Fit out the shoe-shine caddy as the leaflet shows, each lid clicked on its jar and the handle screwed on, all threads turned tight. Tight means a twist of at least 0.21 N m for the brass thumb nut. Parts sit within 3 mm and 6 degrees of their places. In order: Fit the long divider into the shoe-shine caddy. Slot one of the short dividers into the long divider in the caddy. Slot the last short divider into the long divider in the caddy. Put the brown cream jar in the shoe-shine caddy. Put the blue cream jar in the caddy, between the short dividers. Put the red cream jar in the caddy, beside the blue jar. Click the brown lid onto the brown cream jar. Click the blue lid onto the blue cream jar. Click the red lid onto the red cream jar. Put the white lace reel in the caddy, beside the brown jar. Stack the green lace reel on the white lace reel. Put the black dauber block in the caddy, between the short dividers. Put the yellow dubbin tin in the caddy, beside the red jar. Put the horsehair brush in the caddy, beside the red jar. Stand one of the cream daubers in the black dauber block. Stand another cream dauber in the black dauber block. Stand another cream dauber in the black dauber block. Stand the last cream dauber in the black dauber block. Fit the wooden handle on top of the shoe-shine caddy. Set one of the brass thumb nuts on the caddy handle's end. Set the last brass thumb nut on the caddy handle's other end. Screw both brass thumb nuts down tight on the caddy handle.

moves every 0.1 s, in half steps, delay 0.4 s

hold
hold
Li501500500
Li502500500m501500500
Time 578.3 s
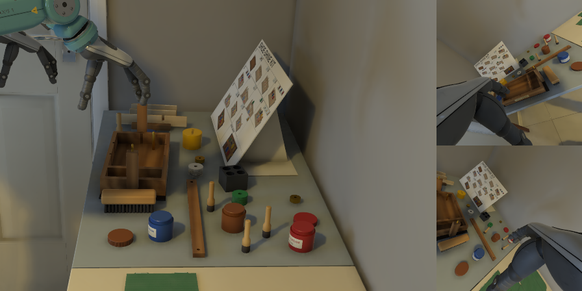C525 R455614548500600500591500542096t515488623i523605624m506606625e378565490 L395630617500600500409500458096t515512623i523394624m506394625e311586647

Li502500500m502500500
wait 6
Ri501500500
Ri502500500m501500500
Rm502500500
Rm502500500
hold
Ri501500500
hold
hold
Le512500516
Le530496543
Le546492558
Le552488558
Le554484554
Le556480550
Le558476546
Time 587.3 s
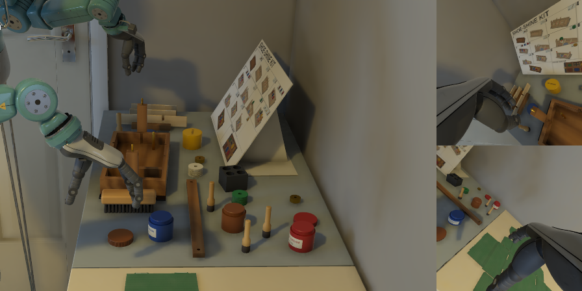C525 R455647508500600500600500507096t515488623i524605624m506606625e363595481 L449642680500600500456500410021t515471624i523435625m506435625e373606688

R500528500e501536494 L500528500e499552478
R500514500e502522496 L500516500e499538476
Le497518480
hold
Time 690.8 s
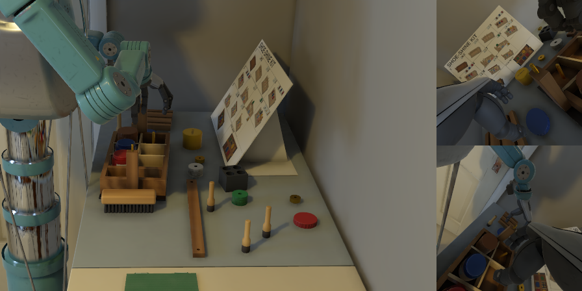C525 R457663651500600500512500599056t515511624i523582625m506582625e450615555 L460682703504600502400504502061t515491625i524415626m506415626e364620709

R560504404498532501500 L500500500500500500500
R558504405500532500500
R556504405500534500500
R557504404499534498500
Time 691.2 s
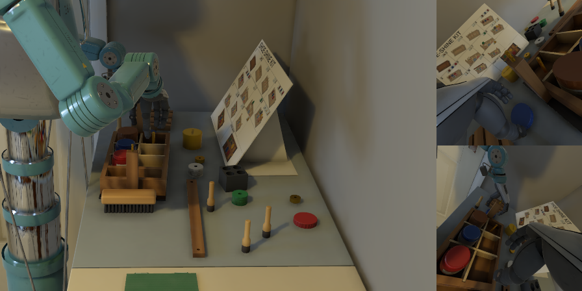C525 R468664633500600501534499594056t515511624i523582625m506582625e445614537 L458688700500600500400500509061t515492625i524415626m506415626e365619711

R557504404497532500500
R557504404498532501500
R557504404500534500500
R557502404499534498500
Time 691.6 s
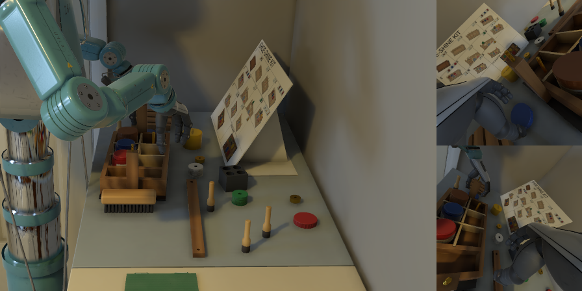C525 R482665610499600501558500582056t515511624i523582625m506582625e440610523 L458688700500600500400500509061t515492625i524415626m506415626e365619711

R559502402499532498500e493474470
R558504405500532500500e496474475
R558504405500532500500
R557502406499532498500
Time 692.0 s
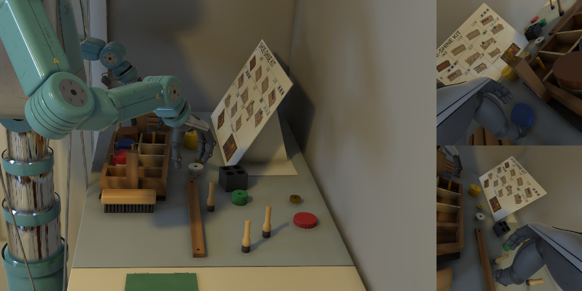C525 R494666589499600501576500565056t515511624i523582625m506582625e436605514 L458688700500600500400500509061t515492625i524415626m506415626e365619711

R552502410497532500500
R542502430500526500500
R531502451500516500500
R515502473499508498500
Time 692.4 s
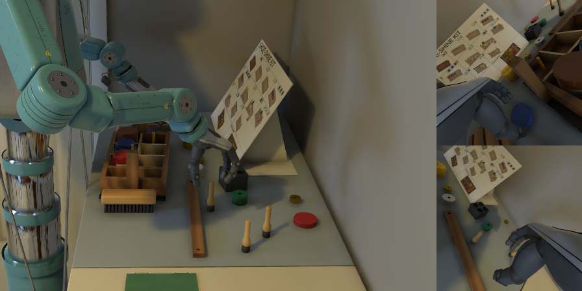C525 R507666568499600501589500545056t515511624i523582625m506582625e435599508 L458688700500600500400500509061t515492625i524415626m506415626e365619711

R504500492
hold
hold
L500516500
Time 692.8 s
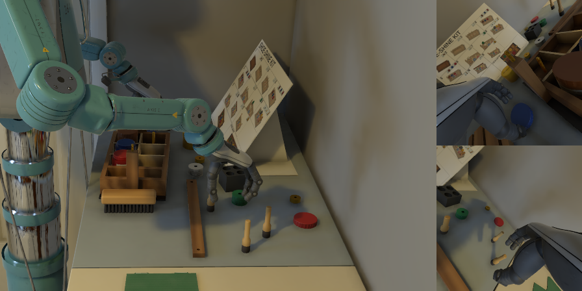C525 R516667553499600501596501528056t515511624i523582625m506582625e435598507 L458688700500600500400500509061t515492625i524415626m506415626e366619711

L500532500
L500538500
L503532500500502500500
L502518499
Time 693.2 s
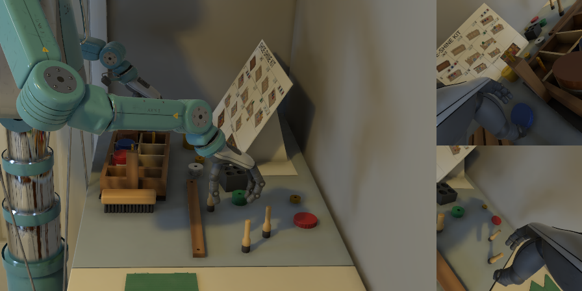C525 R517667552500600500596500527056t515511624i523582625m506582625e435598507 L458688700500600500400500509061t515492625i524415626m506415626e365619711

L500506500500500500500
L498500501
Lt500498500i500502500m500503500
Lt500495500i500504500m500505500
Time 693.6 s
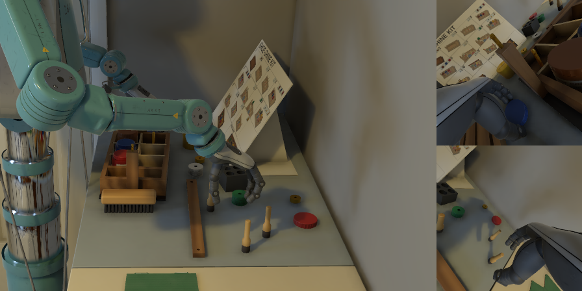C525 R516667552500600500596500527056t515511624i523582625m506582625e435598507 L458695700500600500400500510061t515492625i524415626m506415626e368621711

Lm500505500
Lt500496500i500505500m500505500
Lt500496500i500505500m500506500
Lt500501500i500505500m500500499
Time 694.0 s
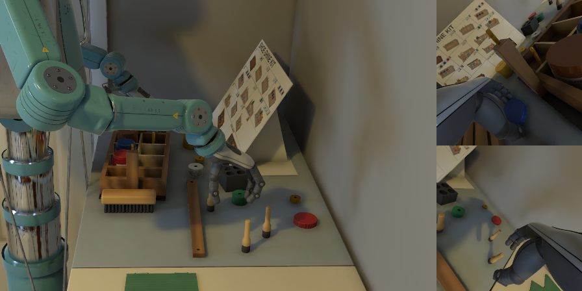C525 R516667552500600500596500527056t515511624i523582625m506582625e435598507 L458696700500600500400500510061t515491625i524415626m506416626e368621711

Lt500497499i499502499m500502499
Lt501485498i499506499m500507498
Lt502475496i499510498m500512497
Lt502473495i499512498m500513497
